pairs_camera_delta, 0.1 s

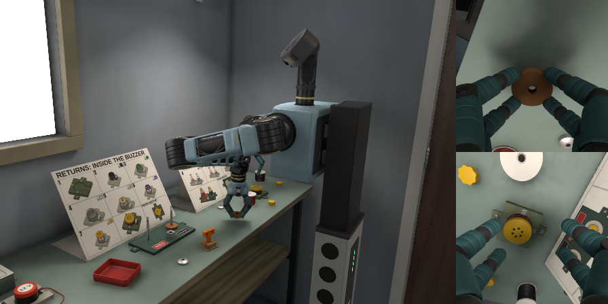R 103 87 1677, -3 97 24, -98 -8 20, 61, tips 19 -39 131, 19 38 131, -19 38 131, -19 -39 131. L 36 238 1431, -3 97 25, -100 -3 1, 24, tips 19 20 130, 19 -20 130, -19 -20 130, -19 21 130. Base. Camera 622, 3 -97 -24

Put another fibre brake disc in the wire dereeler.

R: position x=+0 y=+0 z=+0 grip=+1 thumb thumb_x=+0 thumb_y=+0 thumb_z=+0 index index_x=+0 index_y=+0 index_z=+0 middle middle_x=+0 middle_y=+0 middle_z=+0 ring ring_x=+0 ring_y=+0 ring_z=+0 | L: position x=-55 y=-16 z=-38 rotation rx=+0.3 ry=-12.4 rz=-3.1 grip=-15 thumb thumb_x=-1 thumb_y=-9 thumb_z=-3 index index_x=+0 index_y=+14 index_z=-5 middle middle_x=+0 middle_y=+16 middle_z=-6 ring ring_x=+0 ring_y=-16 ring_z=-6 | base forward=+0 left=+0 turn_left=+0.0
